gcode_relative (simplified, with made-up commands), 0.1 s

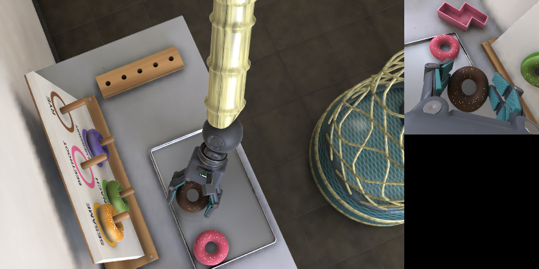R 807 52 92, 44 39 -81, 76 -64 11, 82. Camera 843 234 1428, -8 -24 -97, -95 32 0

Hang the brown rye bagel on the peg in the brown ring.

G91 G1 X0.2 Y-1.1 Z3.6 A-0.4 B-0.8 C1.0 S80.9
